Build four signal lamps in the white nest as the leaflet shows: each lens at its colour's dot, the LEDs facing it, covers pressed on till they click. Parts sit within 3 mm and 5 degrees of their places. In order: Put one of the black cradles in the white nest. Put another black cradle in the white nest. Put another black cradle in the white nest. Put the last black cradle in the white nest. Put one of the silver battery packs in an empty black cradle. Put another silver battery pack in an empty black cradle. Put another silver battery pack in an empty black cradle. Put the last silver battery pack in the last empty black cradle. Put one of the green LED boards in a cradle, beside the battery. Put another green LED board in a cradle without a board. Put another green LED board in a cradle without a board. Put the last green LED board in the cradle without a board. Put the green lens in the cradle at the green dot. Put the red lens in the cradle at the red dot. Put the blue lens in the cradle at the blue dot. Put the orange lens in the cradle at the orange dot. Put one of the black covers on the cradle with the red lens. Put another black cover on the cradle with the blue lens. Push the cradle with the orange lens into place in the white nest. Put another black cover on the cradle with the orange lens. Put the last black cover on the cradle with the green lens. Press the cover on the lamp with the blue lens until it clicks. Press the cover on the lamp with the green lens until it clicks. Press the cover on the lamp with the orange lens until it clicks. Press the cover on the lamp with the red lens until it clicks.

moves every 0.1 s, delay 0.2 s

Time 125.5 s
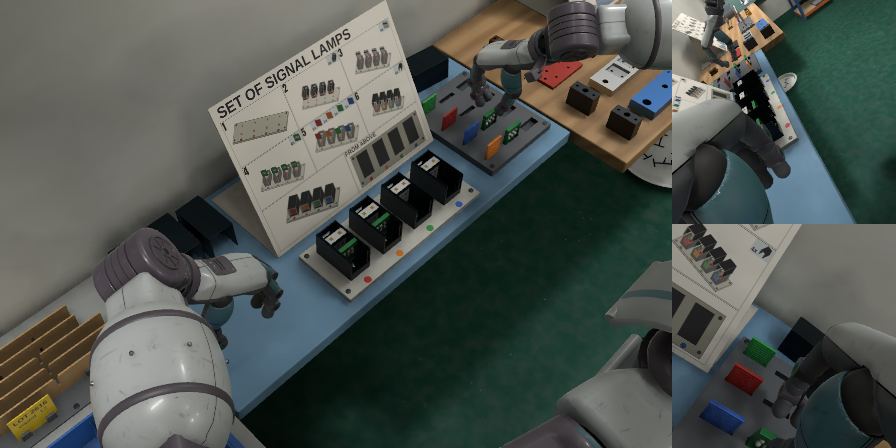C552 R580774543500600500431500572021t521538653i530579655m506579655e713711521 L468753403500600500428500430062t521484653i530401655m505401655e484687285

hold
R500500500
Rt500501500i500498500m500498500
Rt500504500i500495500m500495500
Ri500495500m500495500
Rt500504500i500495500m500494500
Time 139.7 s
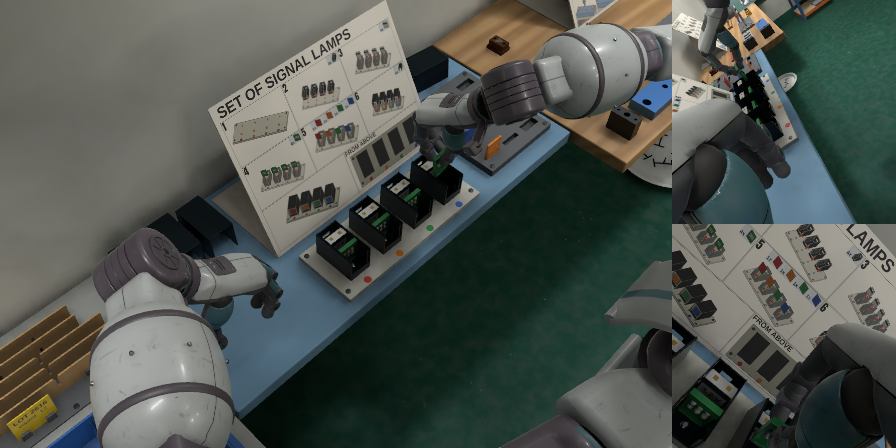C552 R550764499509599511425500566003t522547653i530571654m506570654e667725527 L468753403500600500428500430062t521484653i530401655m505401655e484687285

R502504501498500502500
R503504502496500504500
R503504504494500506500
R504505504494500506500
R504505503495500506500
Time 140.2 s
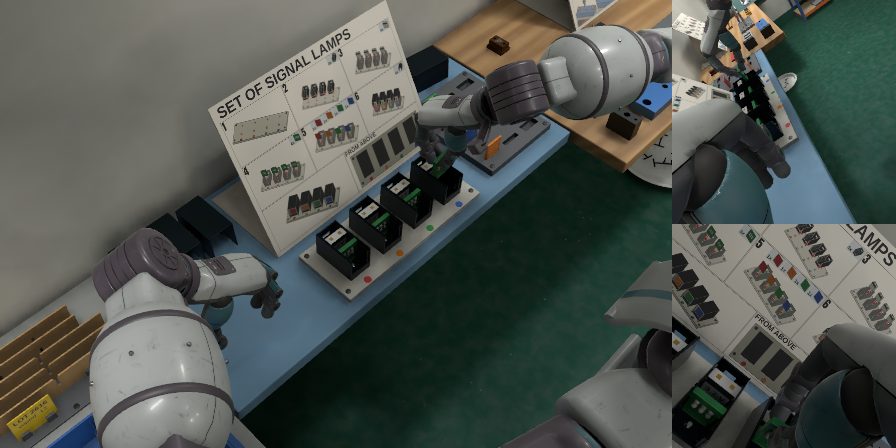C552 R550765499504600505425499566003t522547653i530571654m506570654e673726526 L468753403500600500428500430062t521484653i530401655m505401655e484687285

R502505502497500504500
R501506501e504499499
R499506500e501499500
R499505500
R500505500
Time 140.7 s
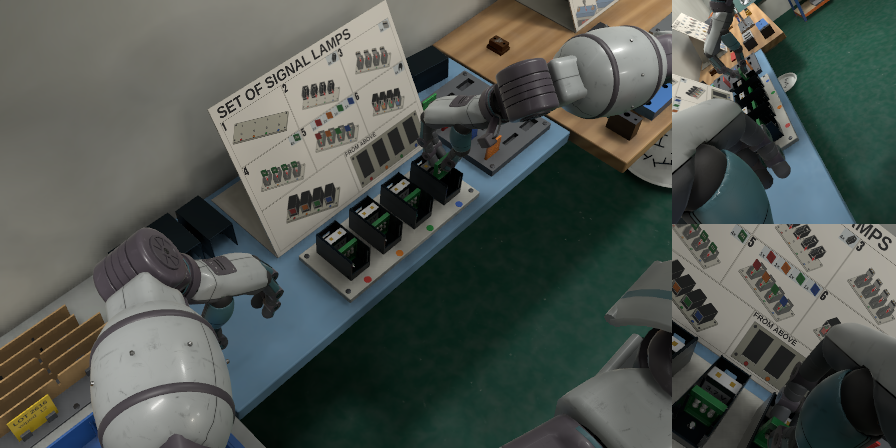C552 R551768500499600501425498566003t522547653i530571654m506570654e678727525 L468753403500600500428500430062t521484653i530401655m505401655e484687285

R500505500
R500506500
R500506500
R500506500
R500506500
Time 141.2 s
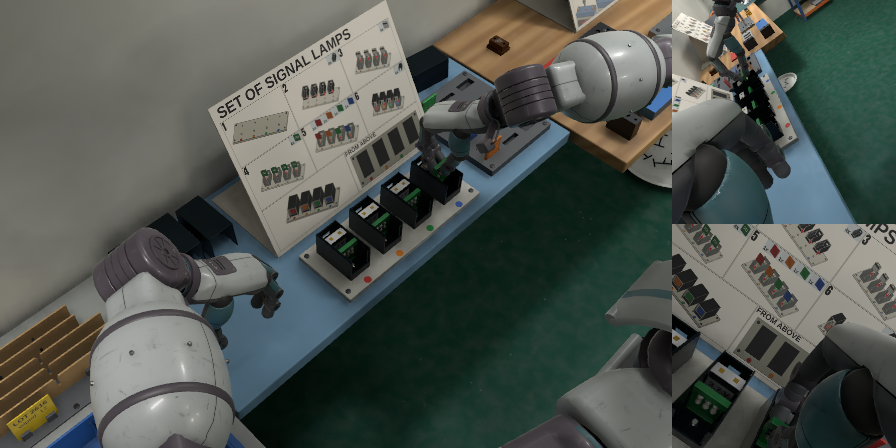C552 R551771500498600501425498566003t522547653i530571654m506570654e679728525 L468753403500600500428500430062t521484653i530401655m505401655e484687285

R500506500
R500505500
R500504500
R500500500
hold
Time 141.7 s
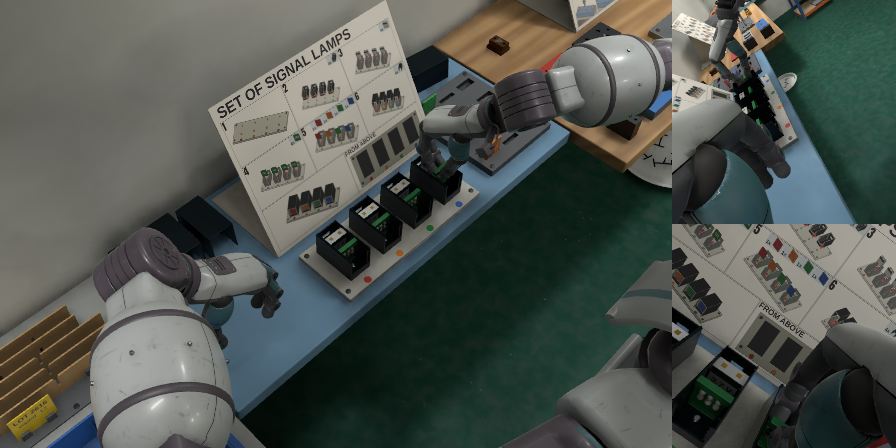C552 R551773500498600501425498566003t522547653i530571654m506570654e679729524 L468753403500600500428500430062t521484653i530401655m505401655e484687285

hold
hold
hold
Rt500513496i499490496m501495498
Rt500512496i500491496
Rt500505498i500496498m500498499
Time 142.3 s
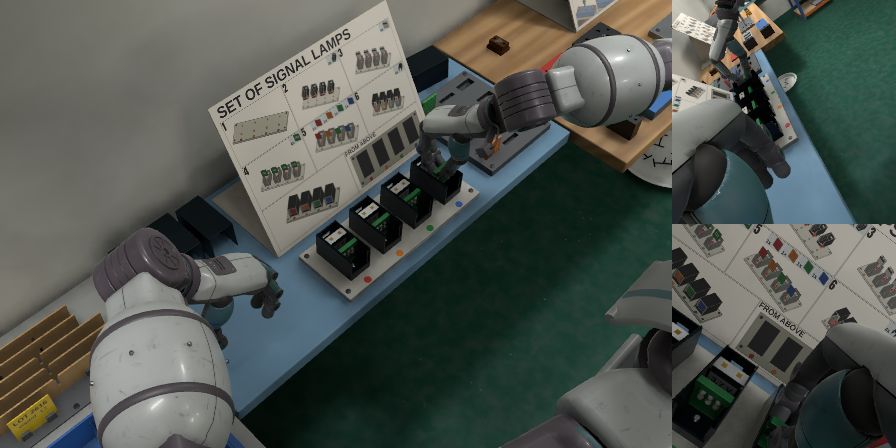C552 R551773500498600501425498566003t522547653i529571654m506570654e679729524 L468753403500600500428500430062t521484653i530401655m505401655e484687285

Rt501500500i501500500m499500500
Rt500499500i500501501m499501500
Rm500501500
Rt499500500i500502500m500501500
Rt500499500i500503500m500502500
Rt500497500i500505500m500504500
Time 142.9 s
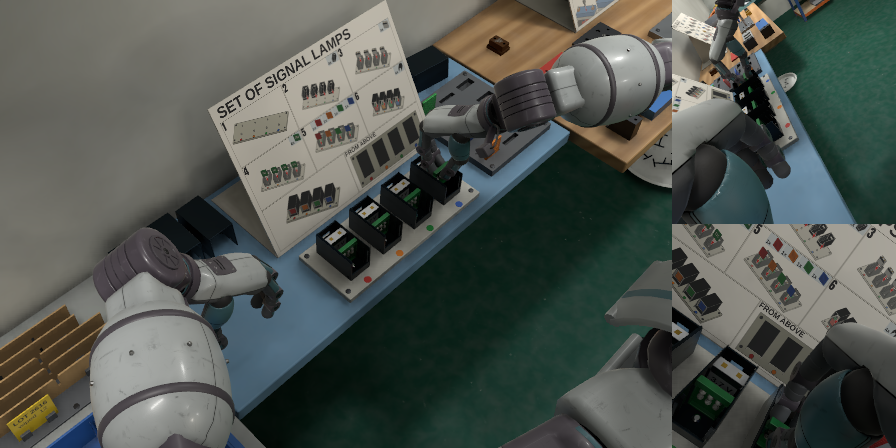C552 R551773500498600501425498566006t522545654i530572655m505571655e679729524 L468753403500600500428500430062t521484653i530401655m505401655e484687285

Ri500505500m500503500
Ri500504500
Rt500500499i500502500
R501492503t500496500i500504500m500504500
R503480507i500505500m500505500
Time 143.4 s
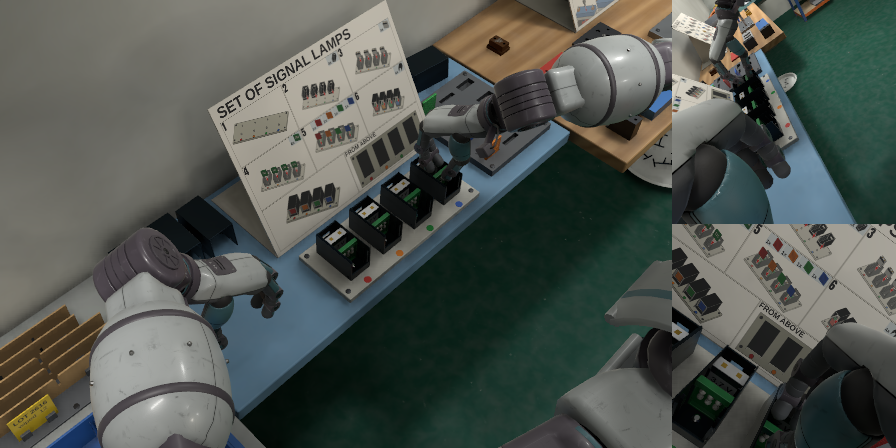C552 R551773500498600501425498566013t522542653i530577654m505574654e679729524 L468753403500600500428500430062t521484653i530401655m505401655e484687285

R510477520500501500500t499497500i500502500m500503500
R519483533499502499500i500498500
R524490543499502499500i500496500m500499500e534478502
R523495547500502500500e535479500
R516499550500502500500i500499500e527483499
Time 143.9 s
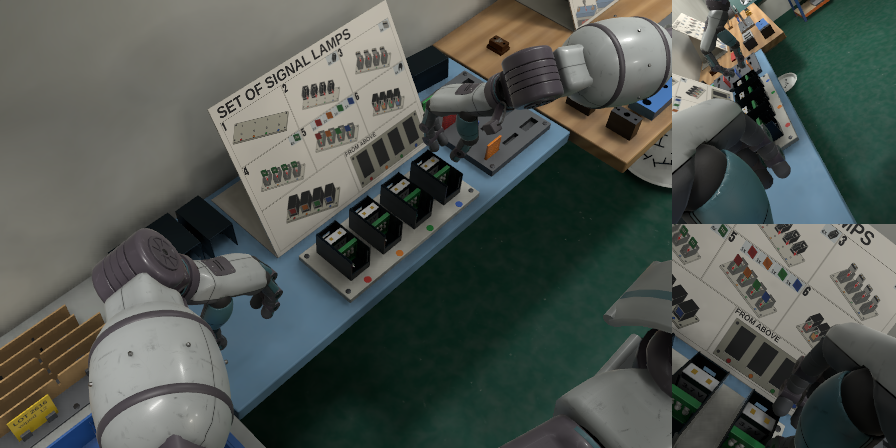C552 R555765508499600501426499567020t521539653i530580654m505579654e685724526 L467753403500600500428500430062t521484653i530401655m505401655e484687285

R507500551500502500500
R495500550500502500500
R483501548500502500500
R475503543500502500500
R472506538500502500500
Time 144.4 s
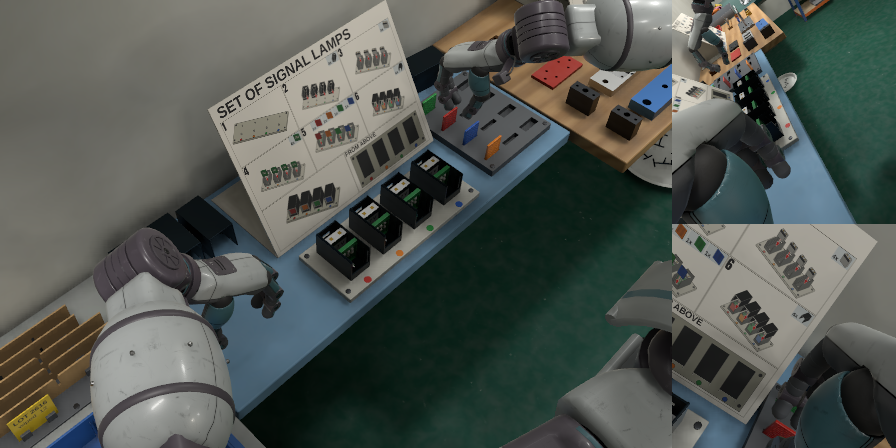C552 R561764534499600500428500569018t521539653i530578654m505578654e696716526 L468753403500600500428500430062t521484653i530401655m505401655e484687285

R478511529501502500500e476505503
R486516517
R494512507501501500500
R498506502
hold
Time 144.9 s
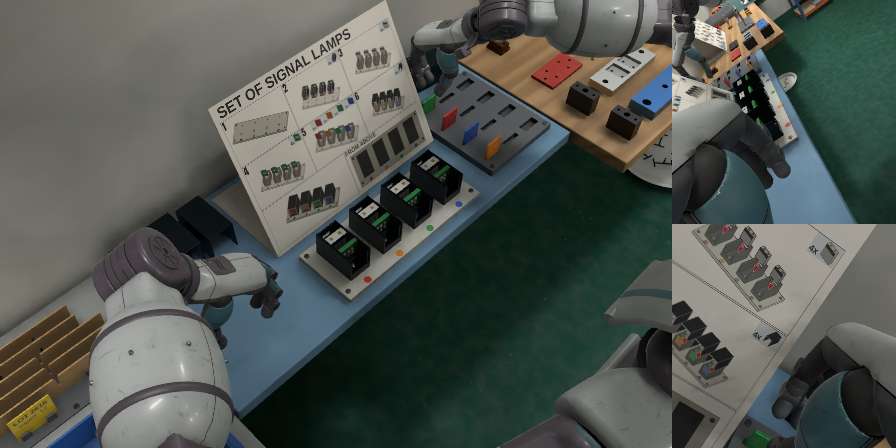C552 R550770553500600499430501572018t521539653i530578654m505578654e683720527 L467753403500600500428500430062t521484653i530401655m505401655e484687285

hold
R500509499501500501500
R501518499
R501522499
R500518500
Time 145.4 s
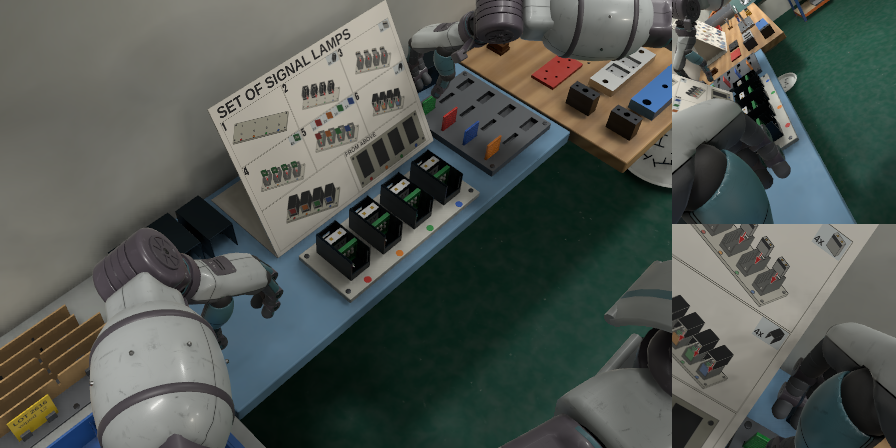C552 R549771553500600500431500572018t521539653i530578654m505578654e683720527 L468753403500600500428500430062t521484653i530401655m505401655e484687285

R500511500
hold
hold
Rt500501500i500499500m500498500
Rt500504500i500496500m500495500
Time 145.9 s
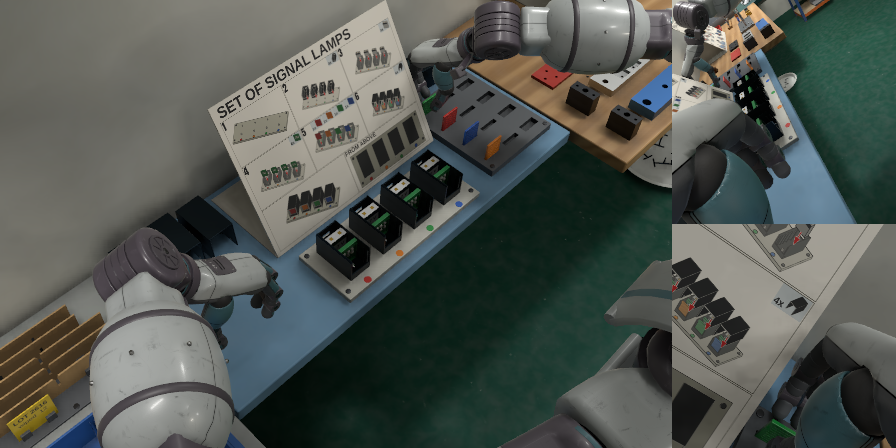C552 R550779553500600500430500572018t521539653i530578654m505578654e684724526 L468753403500600500428500430062t521484653i530401655m505401655e484687285

hold
Rt500504500i500496500m500495500
Rt500504500i500496500m500495500
Rt500504500i500496500m500495500
Rt500504500i500495500m500495500
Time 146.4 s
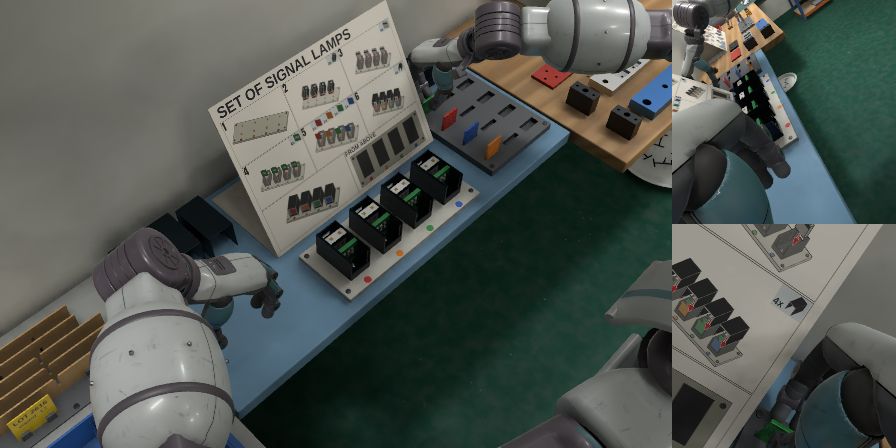C552 R550779553500600500430499572009t521543653i530573654m505572654e684724526 L468753403500600500428500430062t521484653i530401655m505401655e484687285

Rt500504500i500495500m500498500
Rt500499500i500495500m500500499
Rt500504499i500498499m501498499
Rt501509497i500496498m501496499
Rt501516495i500494497m500494498
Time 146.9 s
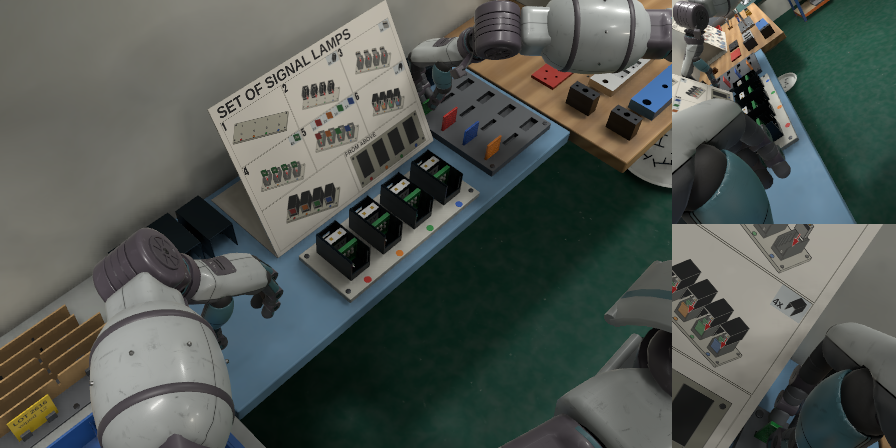C552 R550779553500600500430499572003t521545654i530567655m506568654e684723526 L468753403500600500428500430062t521484653i530401655m505401655e484687285

R500498500i500492497
R500486500
R500471499e500487504
R501457495m501494497e500482506
R504454488500500499500e501482506
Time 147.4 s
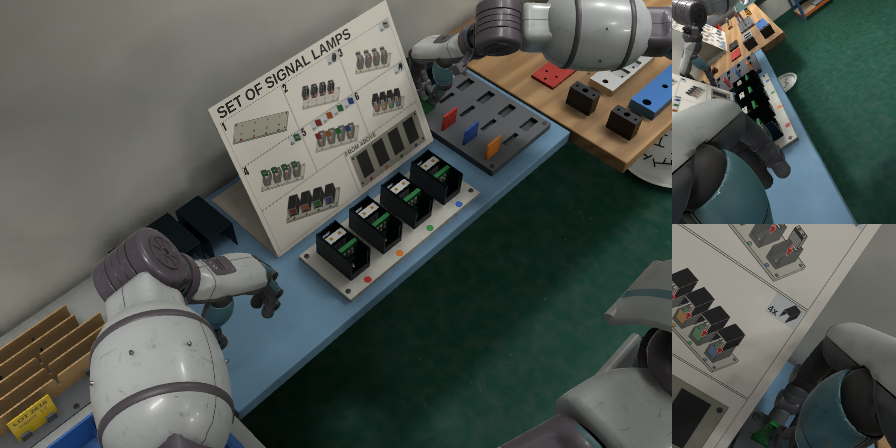C552 R550773553499600501431499572000t521547653i530568654m505567655e684721527 L468753403500600500428500430062t521484653i530401655m505401655e484687285

R510466472501500498500e505488503
R514480457502500498500e508493500
R515492448502500497500e506499499
R513498445502500497500e500503499
R506501444501500497500e490507500
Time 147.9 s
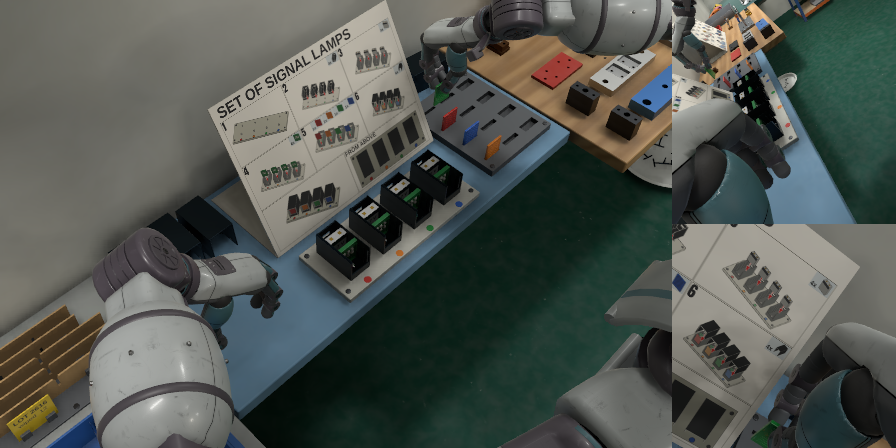C552 R555757536501600503431499572000t522547653i530568654m506567654e687716528 L468753403500600500428500430062t521484653i530401655m505401655e484687285

R498502444501500497500e478510501
R489502444501500497500e464512501
R482501445502500496500e454514501
R477500447502499496500e445515498
R474501448502499497500e441515495
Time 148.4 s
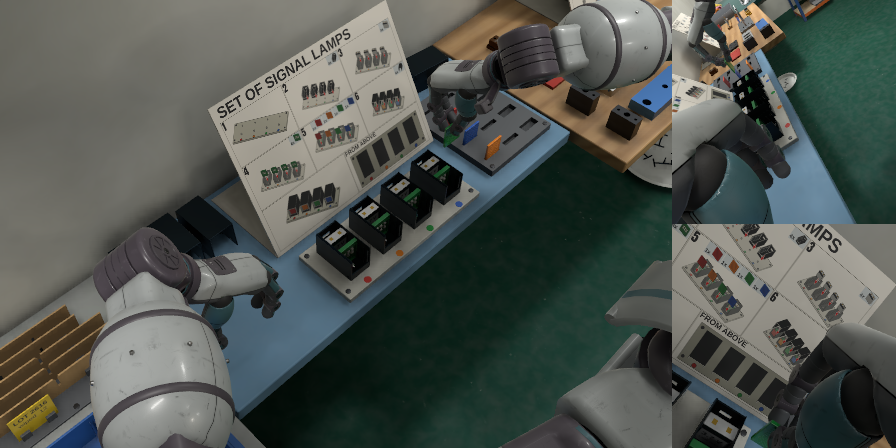C552 R553757507506600507431499572000t522547653i530568654m506567654e674721528 L468753403500600500428500430062t521484653i530401655m505401655e484687285

R474502451502500497500e441513493
R475504454e444512490
R480506465501500498500
R487508476
R494505488501500499500
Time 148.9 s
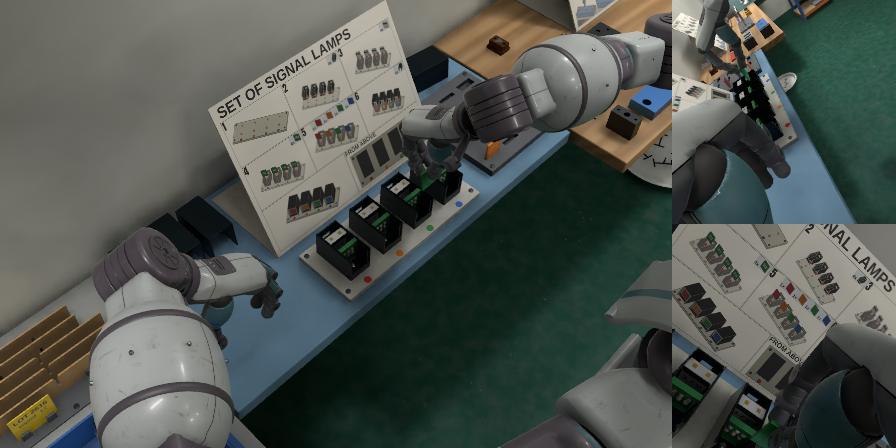C552 R541759484509599510431500572000t522547653i530568654m506567654e650727525 L467753403500600500428500430062t521484653i530401655m505401655e484687285

hold
hold
Rt502514496i499492497
R500501500
R499503501500498500500
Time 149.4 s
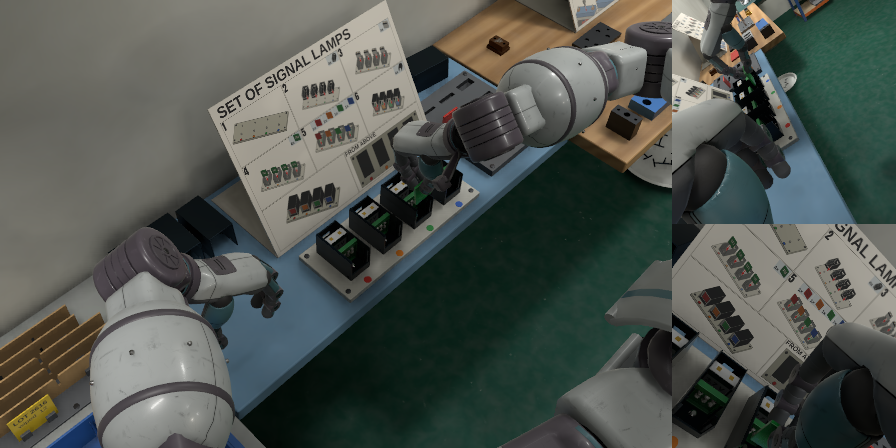C552 R539760480511599511431500572000t522547653i530568654m506567654e642729523 L468753403500600500428500430062t521484653i530401655m505401655e484687285

R499505502500497500500
R500505503499497500500
R500505503499497500500
R500505501
R500505500
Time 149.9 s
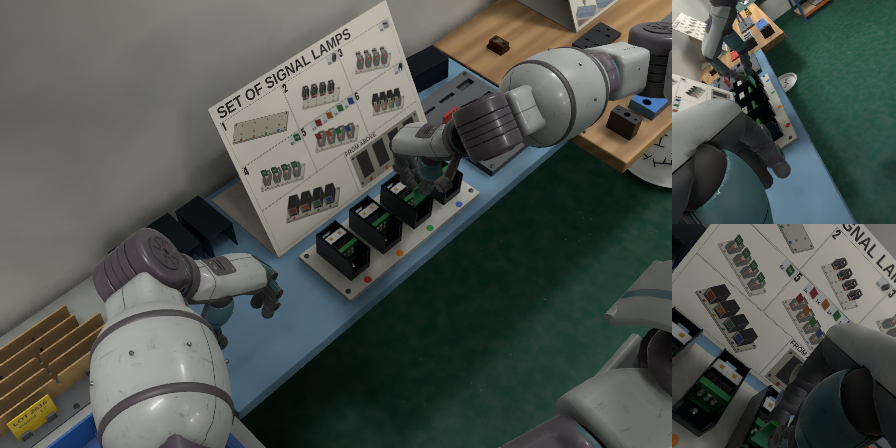C552 R539763481510599511427500569000t522547653i530568654m506567655e644730523 L468753403500600500428500430062t521484653i530401655m505401655e484687285

R500504499
R499503499
R500503500499500501500
R501504502497500503500
R503505503496500505500
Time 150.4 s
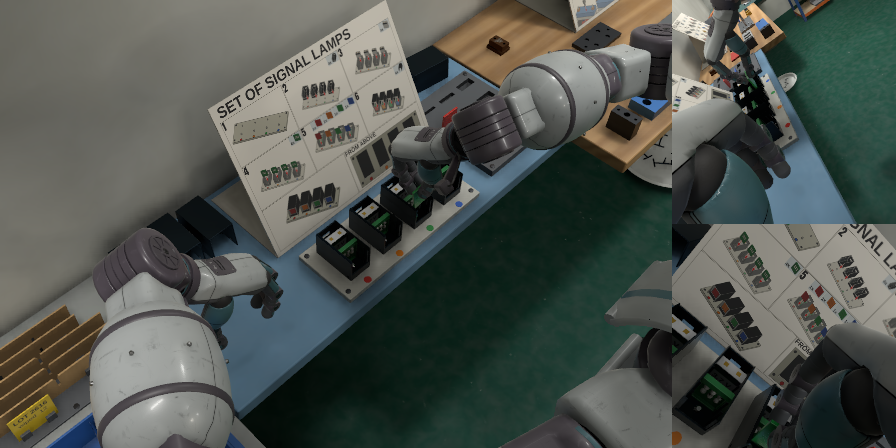C552 R538764481510599510427500568000t522547653i530568655m506567654e645730523 L468753403500600500428500430062t521484653i530401655m505401655e484687285

R504506504495500506500
R500500500501500499500
hold
hold
hold
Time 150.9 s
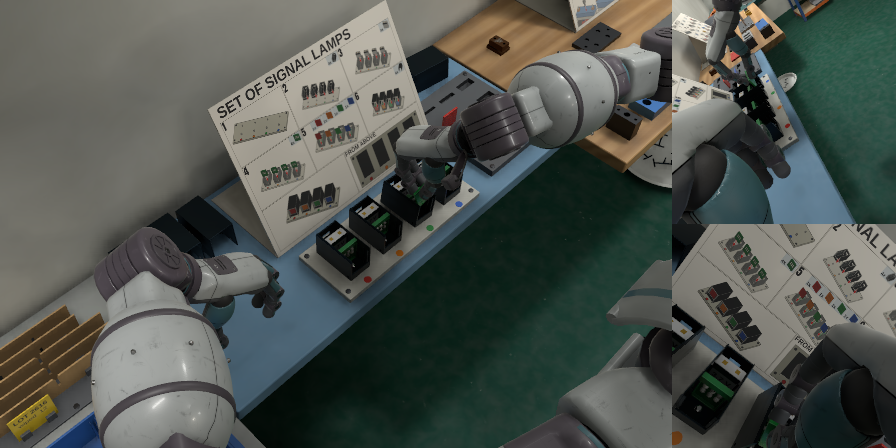C552 R539765481507599508427500568000t523547653i530568655m506567654e649732523 L468753403500600500428500430062t521484653i530401655m505401655e484687285

hold
hold
R500493500
R499488500
R499491500
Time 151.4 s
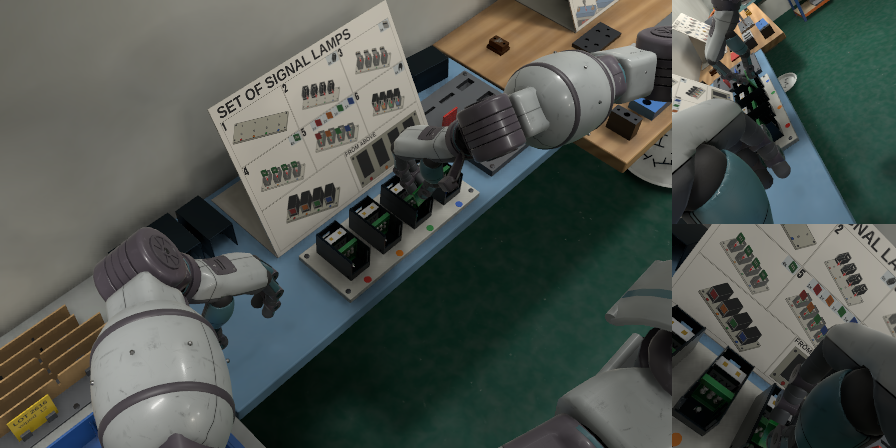C552 R539765481508599508427500568000t523547653i530568655m506567654e648732523 L468753403500600500428500430062t521484653i530401655m505401655e484687285

R500497500
Rt500514495
hold
R500500500499500500500
R500500499497499503500
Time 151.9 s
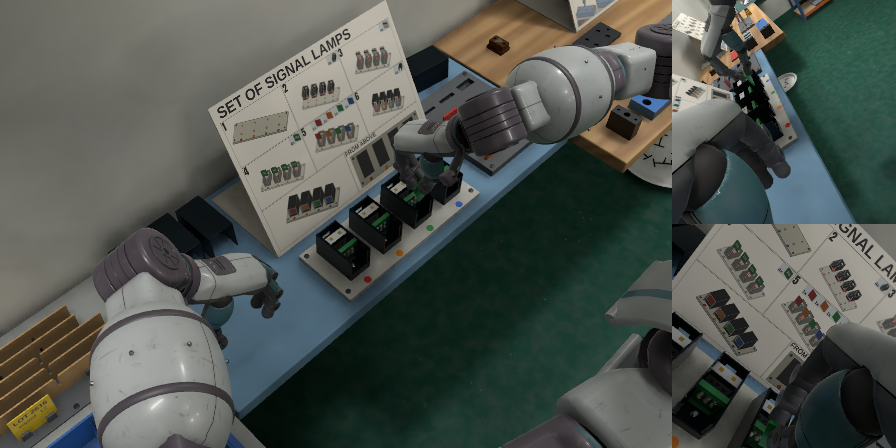C552 R539762481508599508427500568000t523547653i530568655m506567654e647730523 L468753403500600500428500430062t521484653i530401655m505401655e484687285

R501501500494498506500
R502501500493498507500
R503502500493498507500e524502502
R502503500
R500506500
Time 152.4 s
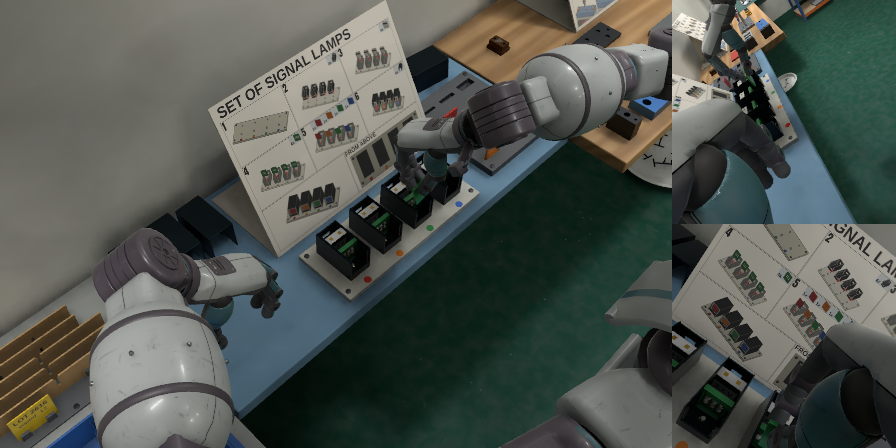C552 R539762481500600500425500567000t523547653i530568655m506567654e653732523 L468753403500600500428500430062t521484653i530401655m505401655e484687285

R498505499499500501500
R498503498t499513495
R499502499
R501503500500500501500
R502504502498500503500
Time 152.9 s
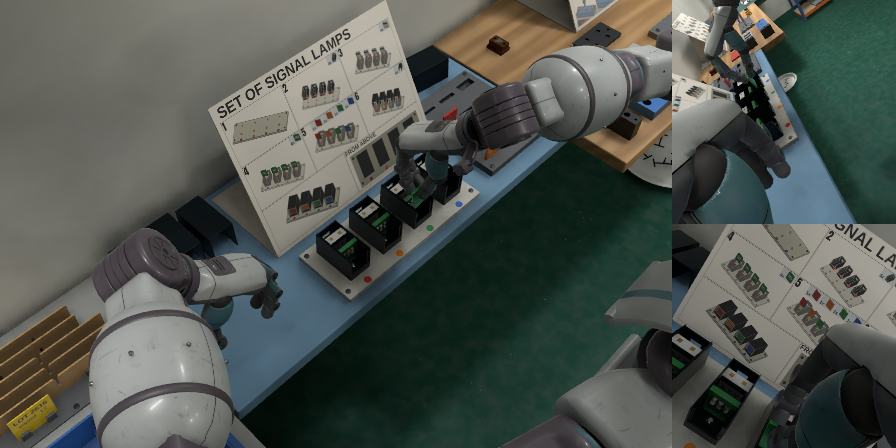C552 R538764480497600497425499566000t522547653i530568655m506567654e657733523 L467753403500600500428500430062t521484653i530401655m505401655e484687285

R503504503496500504500
R504504504494500506500
R504503504493500507500
R504504504493500507500
R503505503494500506500
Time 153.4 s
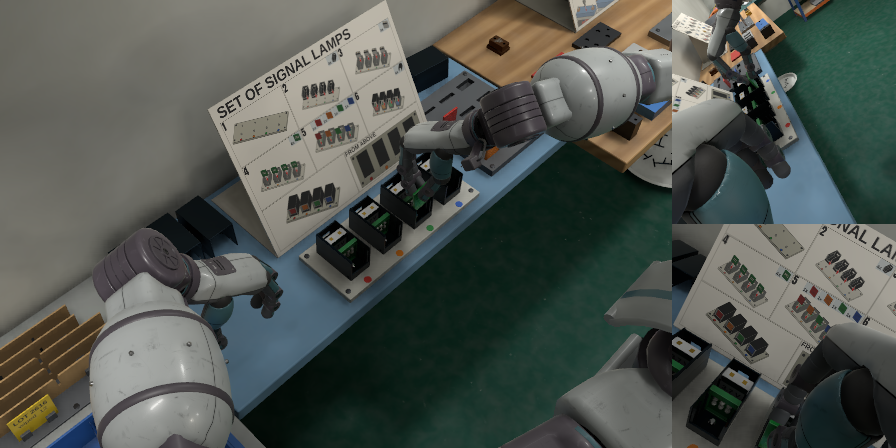C552 R539766481490599491425498566000t522547653i530568654m506567654e663735523 L468753403500600500428500430062t521484653i530401655m505401655e484687285

R503506502
R501505501
R500505500
R500506500
R500506500
